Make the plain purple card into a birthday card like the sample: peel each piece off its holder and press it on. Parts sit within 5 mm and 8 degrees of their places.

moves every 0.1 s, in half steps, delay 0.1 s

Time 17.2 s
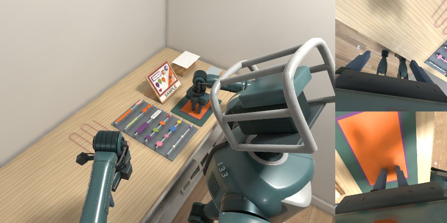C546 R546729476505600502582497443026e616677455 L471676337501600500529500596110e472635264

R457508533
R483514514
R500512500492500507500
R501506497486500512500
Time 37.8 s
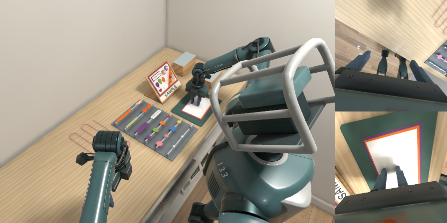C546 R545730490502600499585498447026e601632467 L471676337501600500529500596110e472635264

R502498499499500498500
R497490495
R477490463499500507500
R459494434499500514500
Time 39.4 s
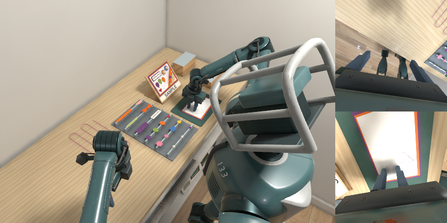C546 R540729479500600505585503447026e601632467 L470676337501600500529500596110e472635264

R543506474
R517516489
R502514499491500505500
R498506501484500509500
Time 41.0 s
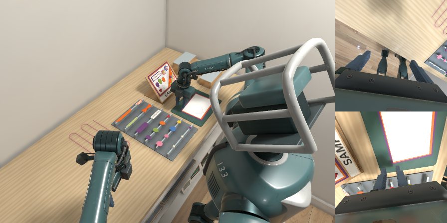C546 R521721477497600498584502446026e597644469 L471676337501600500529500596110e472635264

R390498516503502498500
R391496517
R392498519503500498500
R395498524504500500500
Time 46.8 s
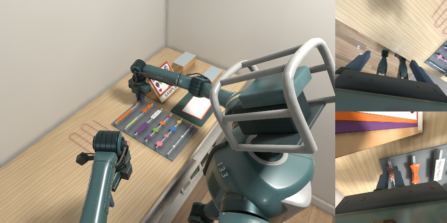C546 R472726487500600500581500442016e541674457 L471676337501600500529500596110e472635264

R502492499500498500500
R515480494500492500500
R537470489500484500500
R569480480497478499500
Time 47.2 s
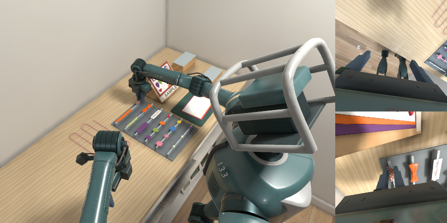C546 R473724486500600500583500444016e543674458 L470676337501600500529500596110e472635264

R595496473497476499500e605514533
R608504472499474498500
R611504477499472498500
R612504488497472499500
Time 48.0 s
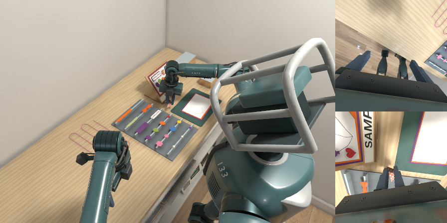C546 R514722482499600501598501478016e588662470 L471676337501600500529500596110e472635264

R608506525499474498500
R607506528499476498500
R609506527498476501500
R610504528498474501500
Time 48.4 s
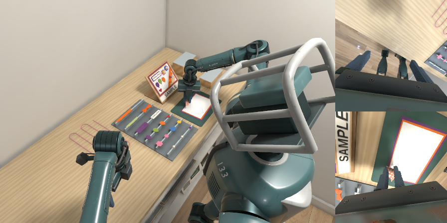C546 R536723487500600500600500497016e600633467 L470676337501600500528500596110e472635264

R607506528500474500500
R598510528502474499500
R586512528502476499500
R554516527500484500500
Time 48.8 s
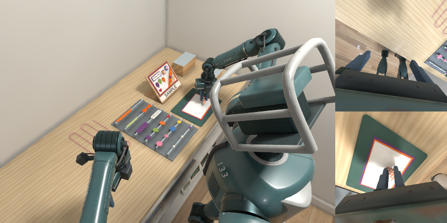C546 R558725493500600500599500516016e605620461 L471676337501600500529500596110e472635264

R523520524
R503516514
hold
hold
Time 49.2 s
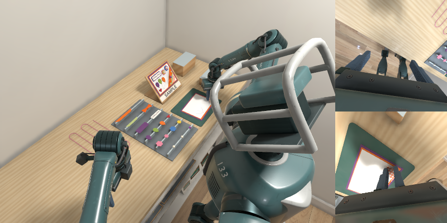C546 R565728498500600500597501523016e607622461 L470676337501600500529500596110e472635264

hold
hold
R502504499
R503508498
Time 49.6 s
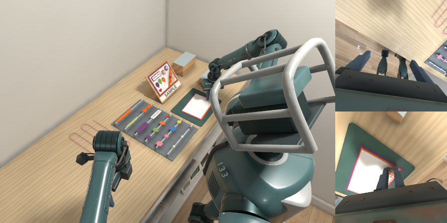C546 R565728498500600500597500523016e607622461 L470676337501600500529500596110e472635264

hold
R499504498
R499502498
R500502500500500500510
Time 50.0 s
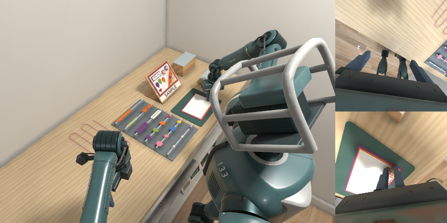C546 R566729497500600500597500523016e607622462 L470676337501600500529500596110e472635264

R500500500500500500504
hold
R500494500
R498490501
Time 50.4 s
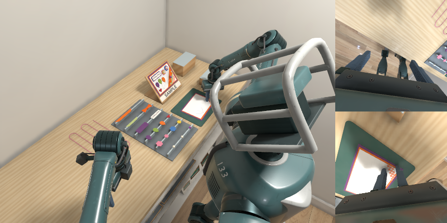C546 R566729497500600500597500523026e606622462 L470676337501600500529500596110e472635264

R486492499
R475498496
R479510496
R492518498
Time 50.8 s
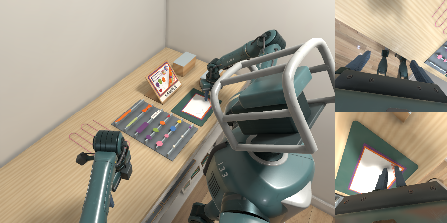C546 R562728497500600500597500523020e606622462 L470676337501600500529500596110e472635264

R500516500
R503506501
R503496501
R503488496
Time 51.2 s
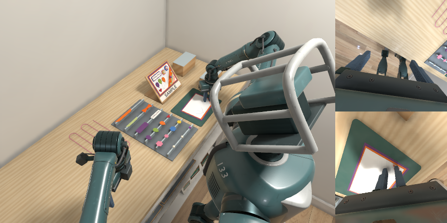C546 R562730497500600500597500523020e605624463 L470676337501600500529500596110e472635264

R504488482
R508494468
R507508476
R502518492
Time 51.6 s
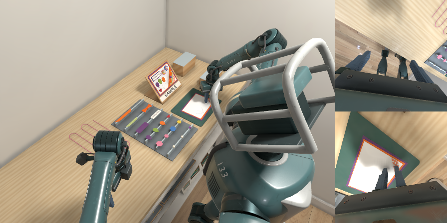C546 R563728493500600500597500523020e606621461 L470676337501600500529500596110e472635264

R499516498
hold
hold
R500486500
R495466498
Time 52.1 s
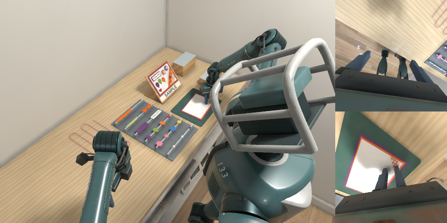C546 R563730492500600500597500523020e606621462 L471676337501600500529500596110e472635264

R466458489500510500500e505488493
R436466476500518500500
R414482468499522498500
R404494464499524498500
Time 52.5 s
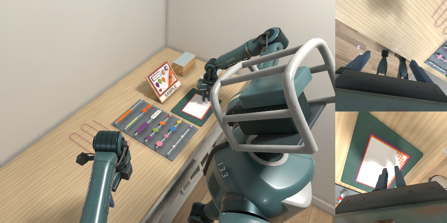C546 R557723490500600500599500517020e606619461 L471676337501600500529500596110e472635264

R401500461500526500500
R399500462500526500500
R396500462500524500500
R396500462500524500500
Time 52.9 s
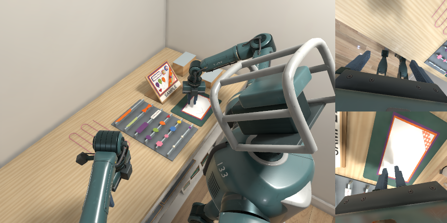C546 R536722481500600500600500499020e600630467 L471676337501600500529500596110e472635264

R399500462501526502500
R398500465501526502500e430664498
R397500463501524502500
R396500462502524499500
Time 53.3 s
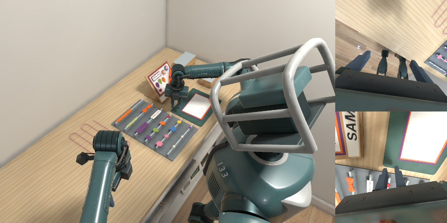C546 R515722474500600500598500479020e590663469 L471676337501600500529500596110e472635264

R397500459502524499500
R398500461501524502500
R399500462501526502500
R401500461500526500500
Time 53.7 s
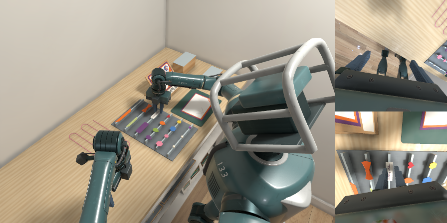C546 R494722465500600500592500462020e568680464 L470676337501600500529500596110e472635264

R403500462500524500500
R414502468501520502500
R437500478501516502500
R461500487501510502500
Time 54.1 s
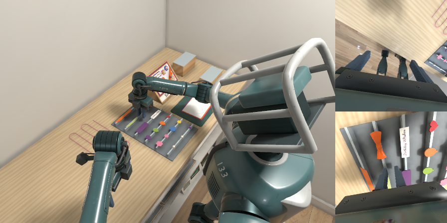C546 R474723457501600500584499446020e547683456 L470676337501600500529500596110e472635264

R481500495
hold
hold
hold
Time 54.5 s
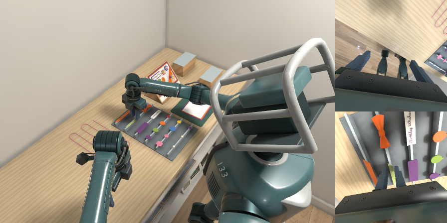C546 R469723455500600500582500442020e542682453 L471676337501600500529500596110e472635264

hold
R499514498
R497524499500502500500
R499526498
R500518500
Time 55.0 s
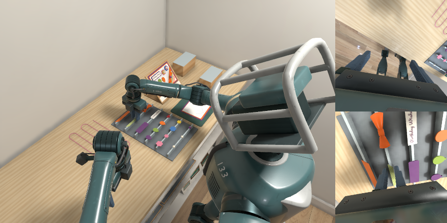C546 R468725455500600500581500442020e542683453 L471676337501600500529500596110e472635264

hold
hold
R500500500500500500491
hold
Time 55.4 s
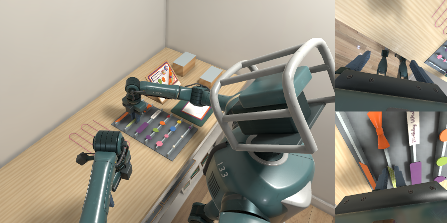C546 R468728455500600500581500442020e542684453 L470676337501600500529500596110e472635264

hold
hold
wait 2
R500498500
R501496502
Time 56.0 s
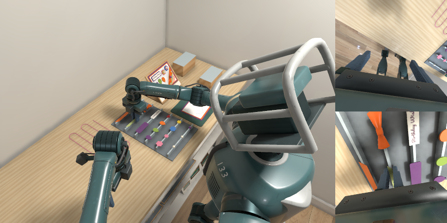C546 R468728455500600500581500442012e542684453 L471676337501600500529500596110e472635264

R501494502
hold
R501494502
R501496502500500500500
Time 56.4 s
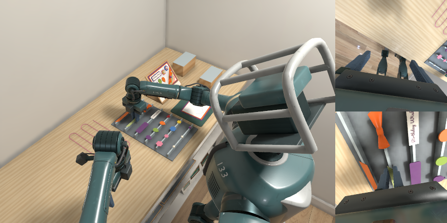C546 R468727455500600500581500442012e542684453 L470676337501600500529500596110e472635264

hold
hold
hold
R501498502
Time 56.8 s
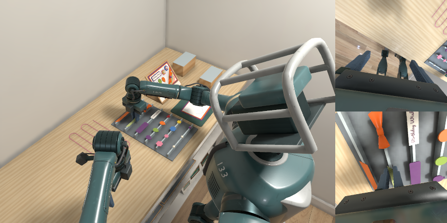C546 R468727455500600500582500442012e542684453 L470676337501600500529500596110e472635264

hold
hold
R501498502
hold
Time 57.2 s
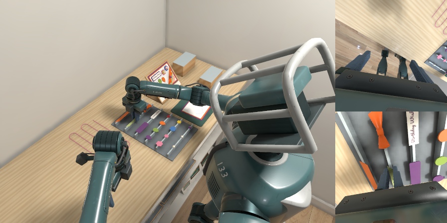C546 R468727455500600500582500442012e542684453 L470676337501600500529500596110e472635264

hold
hold
R501498502
hold
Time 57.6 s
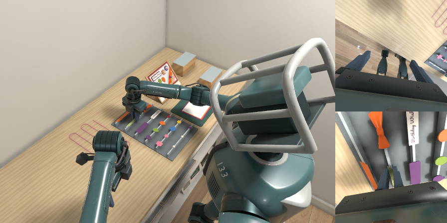C546 R468727455500600500582500442012e542684453 L470676337501600500529500596110e472635264

hold
hold
R501496502
hold
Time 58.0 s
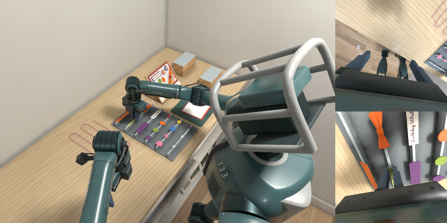C546 R468726455500600500582500442012e542684453 L470676337501600500529500596110e472635264

hold
hold
hold
hold
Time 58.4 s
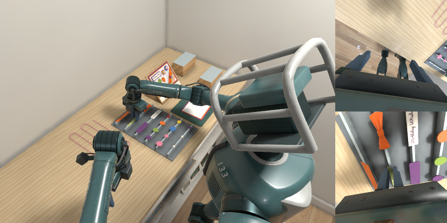C546 R469726455500600500581500442012e542683453 L471676337501600500529500596110e472635264

hold
hold
R501502497
hold
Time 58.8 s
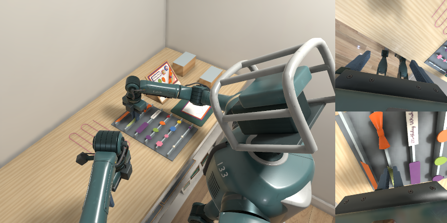C546 R469726455500600500581500442012e542683453 L471676337501600500529500596110e472635264

R499500498
hold
hold
hold
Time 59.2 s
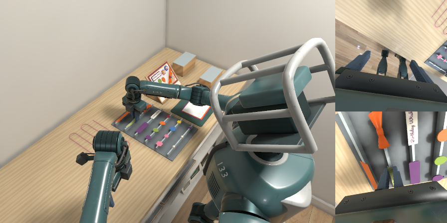C546 R468726455500600500581500442012e542683453 L470676337501600500529500596110e472635264

R500498500
R500496500
R500496500
R500496500
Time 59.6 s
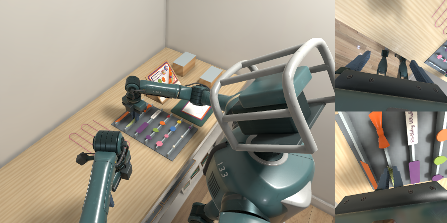C546 R468726455500600500581500442012e542683453 L470676337501600500529500596110e472635264

R500496500
R500494500
R500492500
R500492500
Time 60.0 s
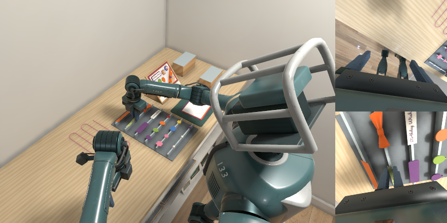C546 R468725455500600500581500442012e542683453 L470676337501600500529500596110e472635264

R502488499
R508472502500494500500
R518458508500486500500
R551466522500480500500e547478536
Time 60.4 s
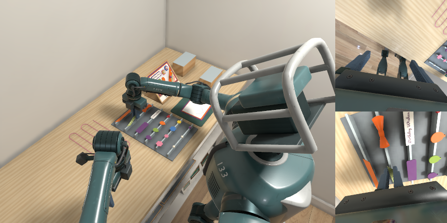C546 R469720455500600500583500444012e542682454 L470676337501600500529500596110e472635264

R583484534500476500500
R602496544499474498500
R605500545499474498500
R605502545499474498500
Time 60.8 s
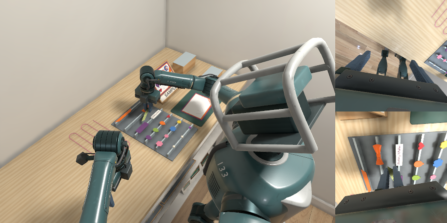C546 R486716463500600500591500460012e557678462 L471676337501600500529500596110e472635264

R605504545499474498500
R605504545499476498500
R607504544497476499500
R607504544498476501500
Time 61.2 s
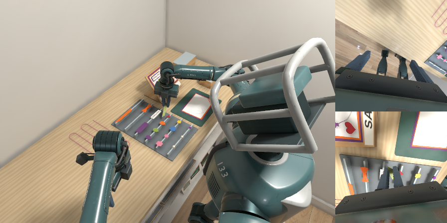C546 R508717472500600500597500477012e580668469 L471676337501600500529500596110e472635264

R604506543500476500500
R604506543499476498500
R603504546499476498500
R603504546500476500500
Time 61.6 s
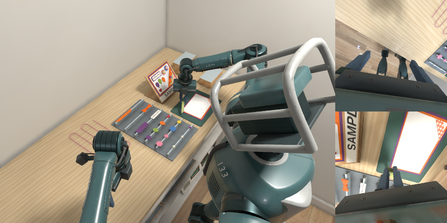C546 R530718482500600500600500496012e598641469 L470676337501600500528500596110e472635264

R605506545501476502500
R605506545498476501500
R599508546500476500500
R580522545500478500500
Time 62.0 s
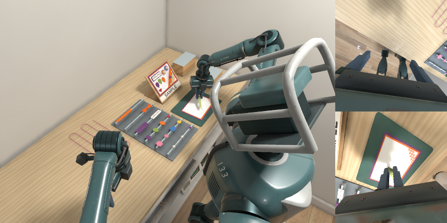C546 R551719492500600500599500514012e605622462 L471676337501600500529500596110e472635264

R555534541500484500500
R525538529
R508534518
R498520508
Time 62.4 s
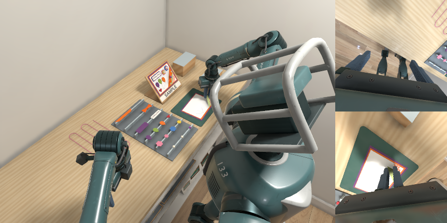C546 R561725499499600499597501523012e607623462 L471676337501600500529500596110e472635264

hold
R500500500
hold
R500500500
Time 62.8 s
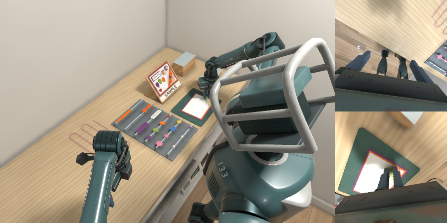C546 R561727500500600500597500523012e606625463 L470676337501600500529500596110e472635264

hold
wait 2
R499506503
R500512504
R500512504
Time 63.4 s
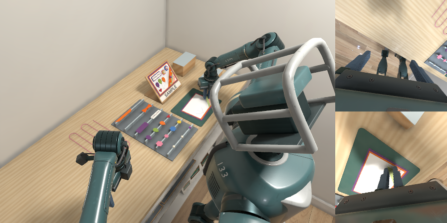C546 R561728500500600500597500523012e606625463 L471676337501600500529500596110e472635264

R499508503
hold
R500500500502500499504
hold
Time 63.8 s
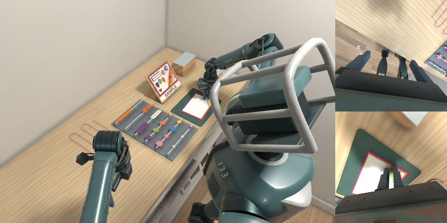C546 R561729501500600500597500523012e606627464 L471676337501600500529500596110e472635264

hold
R501496502
R498492501
R487492498
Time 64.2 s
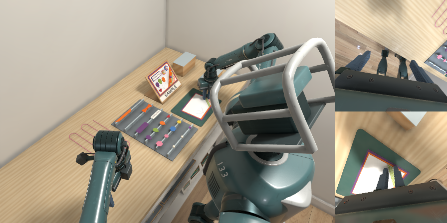C546 R561729501500600500597500523016e606626464 L470676337501600500529500596110e472635264

R476498495
R482512496
R494520497
R500514500
